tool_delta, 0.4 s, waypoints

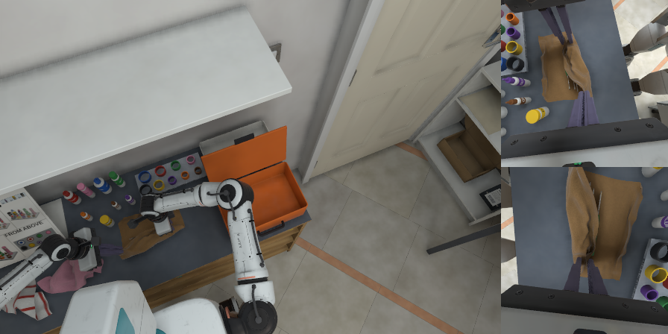R -317 1249 305, 0 100 0, -36 0 93, 16. L -481 1200 204, 33 94 13, 36 0 -93, 2. Base. Camera 1281, 0 91 40, 100 1 0

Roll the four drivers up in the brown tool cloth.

R500501500500500500496 L500500500500500500501 B500500500
